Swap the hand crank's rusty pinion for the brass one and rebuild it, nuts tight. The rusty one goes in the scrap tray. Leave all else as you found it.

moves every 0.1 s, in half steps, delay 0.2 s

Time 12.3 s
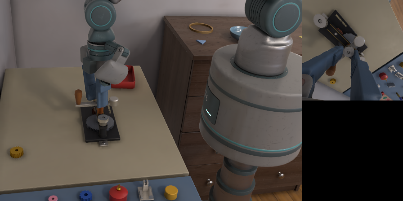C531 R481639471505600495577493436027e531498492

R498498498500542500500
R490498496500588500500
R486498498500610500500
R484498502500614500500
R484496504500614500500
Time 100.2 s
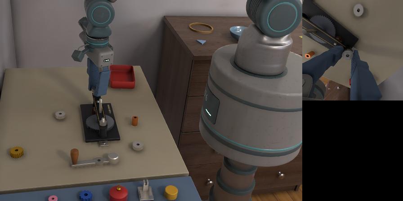C531 R472645501496600506444493582027e525501504

R498494484500386500500
R500494484500384500500
R504494484498384500500
R506494484498386500500
R510494484498386500500
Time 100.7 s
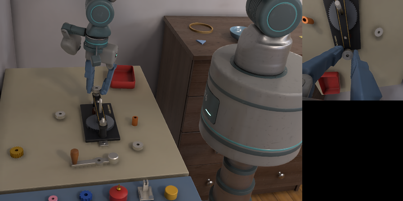C531 R470645499493600501400493505027e525500504

R512494486500384500500
R514494488500384500500
R516494492498386500500
R516494494498386498500
R518494496500384498500
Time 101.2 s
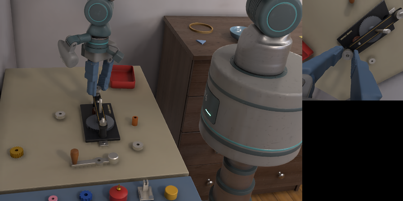C531 R471645495496600495444494418027e525500505

R518494500500384500500
R516494502500386500500
R516494506500386498500
R514494508500386498500
R512494510500386498500
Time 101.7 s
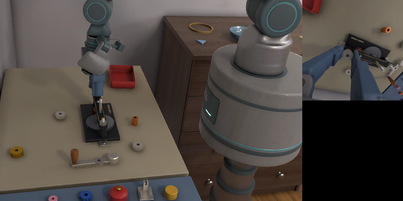C531 R475645495502600494541494409027e525501505

R510494512500386498500
R506494512500386498500
R504494512500386498500
R500494512500386500500
R498494512500386500500
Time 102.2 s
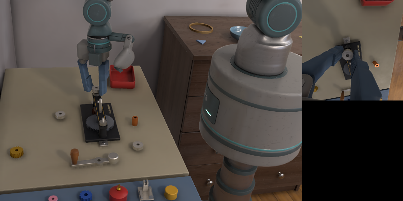C531 R477645498506600499599494488027e525501505

R494494510502386500500
R492494508502386500500
R492494506500394500511
R496496506500432500500
R502496506502480500500
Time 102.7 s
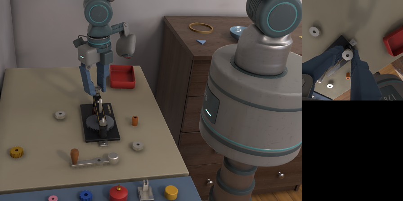C531 R476645501504600505562493578027e525501504

R510496502502540500500
R514496494500588500500
R514498488500612500500
R512498486500614500500
R510498484500614500500
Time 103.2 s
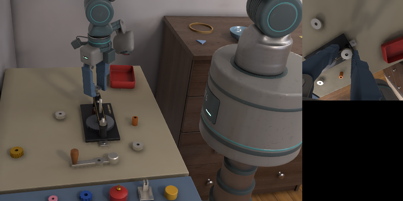C531 R477645501504600506562493578038e525500504

R506498484500614500500
R502498484500614500500
R498498484500614500500
R496498484500614502500
R492498486500614502500
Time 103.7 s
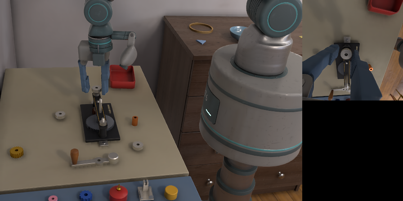C531 R478645497507600500599493488038e525501504

R490496488498614500500
R486496490498614500500
R486498494500614502500
R486498496500614502500
R484498500500614500500
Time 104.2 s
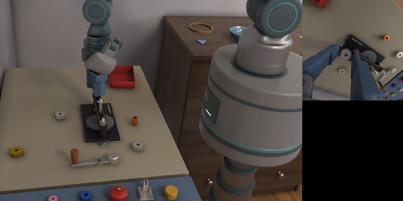C531 R475645494503600494541493409038e525500505

R484498506500614500500
R486498510500614502500
R488496510500612502500
R492496512500614500500
R494498514500614500500
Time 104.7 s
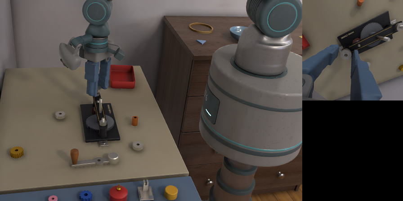C531 R471645495496600494443493418038e525500505

R496498518500614500500
R500498518502614500500
R504498518502614500500
R508498516502614500500
R510498516500614500500
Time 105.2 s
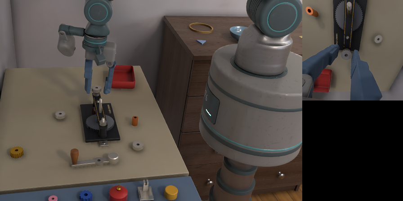C531 R469645498493600500400493505038e525500505

R512496512500608502482
R512498504500570502500
R510498496
hold
hold
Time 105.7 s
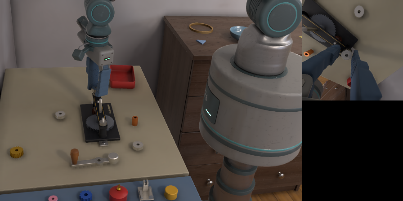C531 R471645501495600505442493581028e525500505

R504498498500500498500
R504498498500500498492
hold
hold
R500496494500454500500
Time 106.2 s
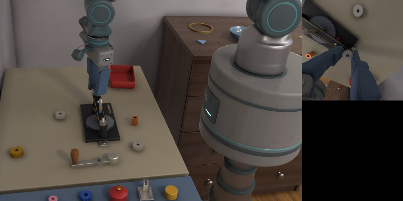C531 R472645501496600506444493583027e525500504

R496496490500408500500
R496496486500386500500
R498496486500384500500
R500496484500384500500
R504496484500384500500
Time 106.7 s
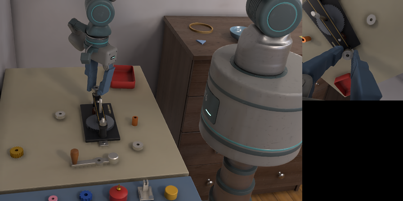C531 R470645500494600503411493545027e526500504

R506496484500384500500
R508496486500384500500
R512496488500384500500
R514496488500384500500
R516496492500384498500
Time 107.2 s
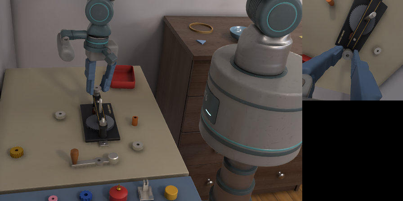C531 R471645496494600497415493448027e526500505

R516496494498384498500
R516496498498386498500
R516496500500386500500
R516496502500386500500
R514496504500386500500
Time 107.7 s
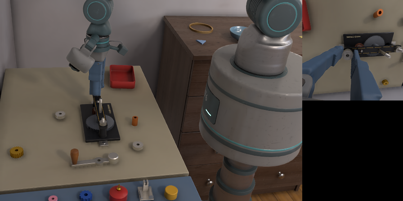C531 R474645495500600493502493400027e525500505

R514496508500386498500
R512496510500386498500
R508496510500386500500
R506496512500386500500
R504496512500386500500
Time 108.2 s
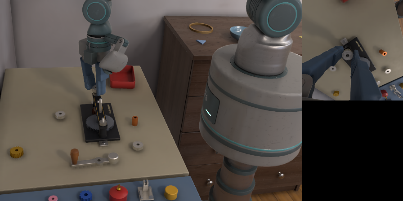C531 R477645497506600497586493449027e525500505

R500496512500386500500
R498496512500386500500
R496496510502386500500
R492496508502386500500
R492496506500392500511
